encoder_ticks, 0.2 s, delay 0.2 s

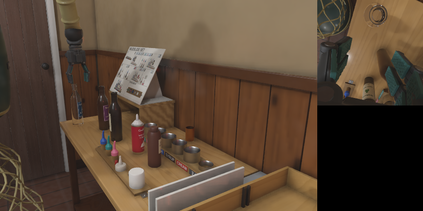R joints 146 -6 42 124 -38 -31 -29, 491 114 264, 1 -1 -100, 98 21 1, 70. Torso joints 713. Camera 364 -1266 481, 37 89 -26, 92 -39 -1
3707,1975,2528,3455,1620,1690,1713,70,713

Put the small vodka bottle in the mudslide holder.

3698,1957,2548,3433,1632,1683,1718,70,713
